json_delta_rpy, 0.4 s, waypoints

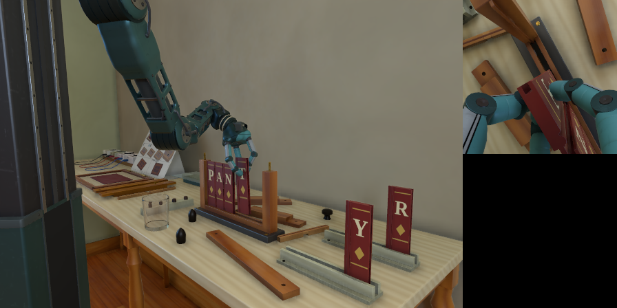R 348 327 183, 21 -35 -91, -89 31 -33, 4, tips 0 -6 149, 16 9 152, -5 3 151. Base. Camera 292 -654 364, 1 99 -13, 100 -2 -2

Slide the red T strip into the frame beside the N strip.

{"arm": {"position": {"x": 4.7, "y": -2.8, "z": -7.3}, "rotation": {"roll": 5.3, "pitch": 4.8, "yaw": -1.2}, "grip": 0.22, "thumb": {"thumb_x": 0.0, "thumb_y": 23.1, "thumb_z": -17.2}, "index": {"index_x": -38.5, "index_y": -21.7, "index_z": -32.4}, "middle": {"middle_x": 33.2, "middle_y": -19.0, "middle_z": -33.4}}, "base": {"forward": 0.2, "left": 0.0, "turn_left": 0.0}}
